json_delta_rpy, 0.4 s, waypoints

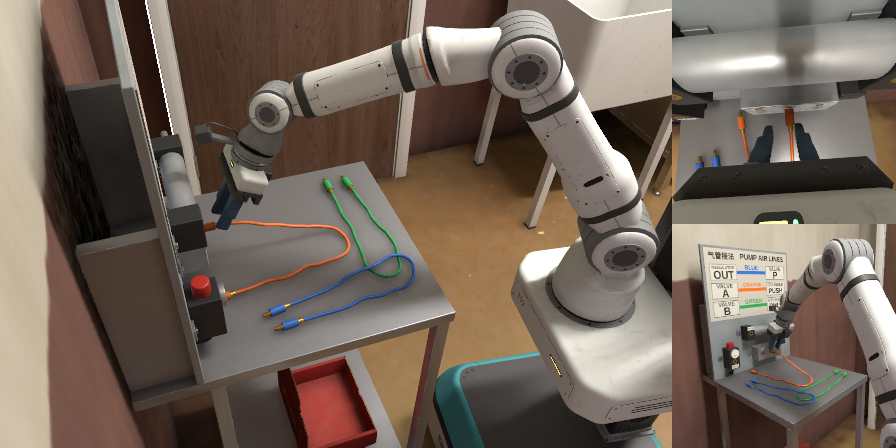R 730 -147 105, 47 7 -88, 15 -99 0, 30. Camera 696 663 840, -15 -71 -69, -98 19 1

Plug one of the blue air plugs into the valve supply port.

{"arm": {"position": {"x": -107.7, "y": 123.9, "z": -19.8}, "rotation": {"roll": -0.1, "pitch": -0.9, "yaw": 9.8}}}
